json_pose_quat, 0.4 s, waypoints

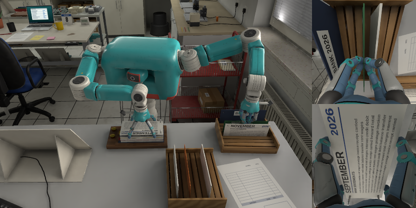R 377 73 810, -1 1 -100, -83 56 1, 126, tips 0 -84 115, 84 0 116, 0 85 115, -84 0 115. L 290 572 856, 0 0 -100, 60 80 0, 5, tips 0 9 124, 9 0 124, 0 -10 124, -10 0 123. Base. Camera 1230 325 1583, -80 -17 -57, -19 98 -2
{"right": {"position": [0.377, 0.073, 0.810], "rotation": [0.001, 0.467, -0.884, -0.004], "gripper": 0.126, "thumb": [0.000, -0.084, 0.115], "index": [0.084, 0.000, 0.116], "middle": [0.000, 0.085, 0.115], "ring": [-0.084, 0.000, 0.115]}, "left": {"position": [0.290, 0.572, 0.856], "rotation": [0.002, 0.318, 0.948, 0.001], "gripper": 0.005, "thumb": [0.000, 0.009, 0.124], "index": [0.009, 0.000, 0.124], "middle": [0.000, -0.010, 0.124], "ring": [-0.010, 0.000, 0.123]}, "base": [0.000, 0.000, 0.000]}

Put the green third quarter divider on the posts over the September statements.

{"right": {"position": [0.377, 0.075, 0.853], "rotation": [-0.002, 0.471, -0.882, -0.005], "thumb": [0.000, -0.095, 0.107], "index": [0.096, 0.000, 0.108], "middle": [0.000, 0.095, 0.109], "ring": [-0.095, 0.000, 0.109]}, "left": {"position": [0.290, 0.572, 0.863], "gripper": 0.000, "thumb": [0.000, -0.001, 0.118], "index": [-0.005, 0.000, 0.115], "middle": [0.000, 0.004, 0.115], "ring": [0.003, 0.000, 0.116]}}
